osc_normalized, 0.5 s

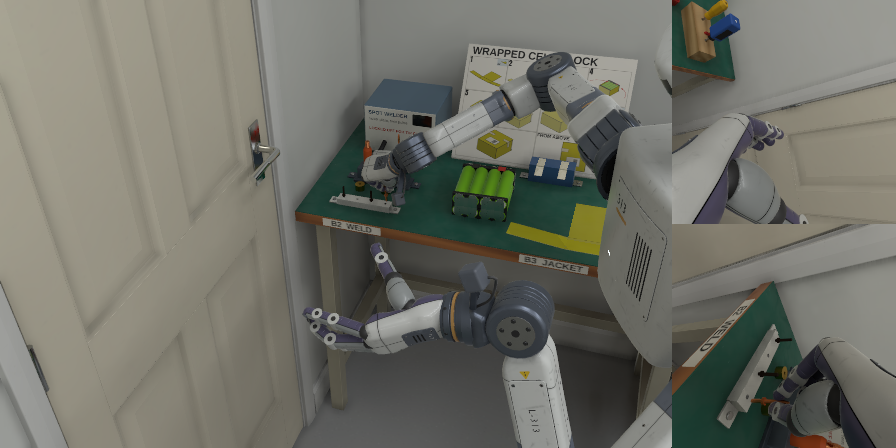R 400 -683 66, -24 -51 -83, 90 -44 1, 0, tips 15 36 125, 17 52 126, 6 44 70, -10 40 62, -21 39 56. L 559 103 447, 53 -84 8, -78 -45 44, 96, tips 15 12 123, 21 -106 124, 4 -106 125, -13 -107 122, -28 -104 102. Camera 607 836 1073, -5 -81 -59, -99 10 -6

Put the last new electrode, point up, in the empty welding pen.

[-0.001, 0.000, 0.052, 0.000, 0.000, 0.000, 1.00, 0.000, 0.000, 0.000, 0.000, 0.000, 0.000, 0.000, 0.000, 0.000, 0.000, 0.000, 0.000, 0.000, 0.000, 0.000, 0.000, 0.000, 0.000, 0.000, 0.000, 0.000, -1.00, 0.000, 0.000, 0.000, 0.000, 0.000, 0.000, 0.000, 0.000, 0.000, 0.000, 0.000, 0.000, 0.000, 0.000, 0.000]
